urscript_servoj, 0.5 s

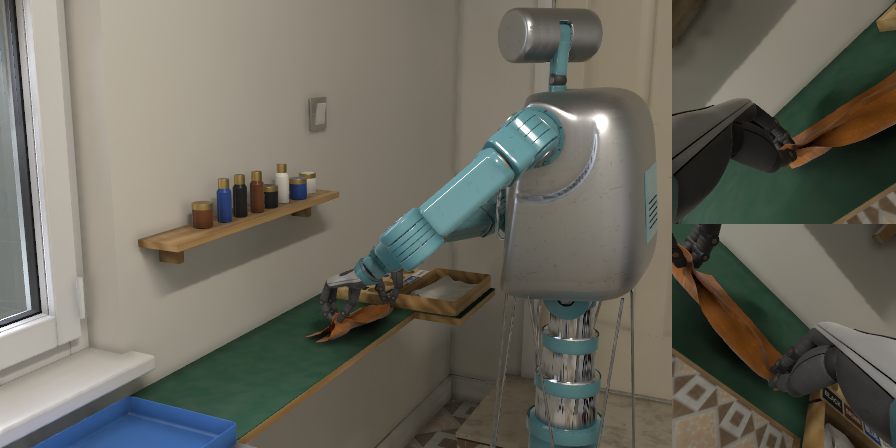R joints 40 10 -73 91 -2 -80 74, 452 8 52, 4 1 -100, 100 -1 4, 0, tips 16 37 125, 23 48 125, 5 47 125. L joints 46 46 -80 106 0 -58 82, 490 201 63, 18 0 -98, -98 1 -18, 1, tips 15 -41 123, 21 -56 125, 4 -57 124. Torso joints 340. Base. Camera -365 1806 678, 46 -86 -21, -88 -47 -1
servoj([0.6994, 0.1736, -1.2729, 1.5878, -0.0309, -1.3981, 1.2920]) # right
rq_move(255) # right
set_thumb([0.016, 0.037, 0.125]) # right
set_index([0.023, 0.048, 0.125]) # right
set_middle([0.005, 0.047, 0.125]) # right
servoj([0.8030, 0.8078, -1.3879, 1.8428, 0.0061, -1.0179, 1.4336]) # left
rq_move(253) # left
set_thumb([0.015, -0.041, 0.123]) # left
set_index([0.021, -0.056, 0.125]) # left
set_middle([0.004, -0.057, 0.124]) # left
set_torso([0.340])
set_base([0.000, 0.000, 0.0000])

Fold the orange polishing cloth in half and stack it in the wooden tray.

servoj([0.7645, 0.1728, -1.2328, 1.6430, 0.0293, -1.4733, 1.2415]) # right
set_thumb([0.017, 0.058, 0.117]) # right
set_index([0.019, 0.035, 0.118]) # right
set_middle([0.005, 0.041, 0.121]) # right
servoj([0.8976, 0.8282, -1.3687, 1.9016, 0.2014, -1.0917, 1.3251]) # left
rq_move(255) # left
set_thumb([0.017, -0.056, 0.117]) # left
set_index([0.020, -0.044, 0.120]) # left
set_middle([0.004, -0.054, 0.122]) # left
